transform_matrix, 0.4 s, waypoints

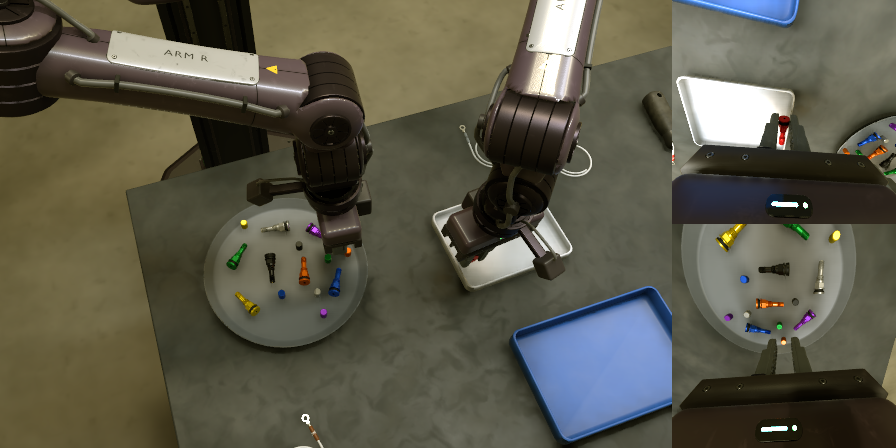R 461 69 60, -1 5 -100, -99 12 1, 20. L 541 238 54, -6 -4 -100, 10 -99 3, 15. Base. Camera 837 -70 824, -45 17 -88, 32 95 1
right matrix: -0.124 -0.992 -0.007 0.461 -0.991 0.123 0.055 0.069 -0.053 0.013 -0.998 0.060; gripper: 0.020
left matrix: 0.993 0.098 -0.063 0.541 0.096 -0.995 -0.036 0.238 -0.066 0.029 -0.997 0.054; gripper: 0.015
base: 0.000 0.000 0.000

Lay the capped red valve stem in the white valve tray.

right matrix: -0.005 -1.000 -0.005 0.465 -1.000 0.005 -0.001 0.082 0.001 0.005 -1.000 0.050
left matrix: 0.997 0.053 -0.060 0.556 0.052 -0.999 -0.004 0.258 -0.060 0.001 -0.998 0.048; gripper: 0.000
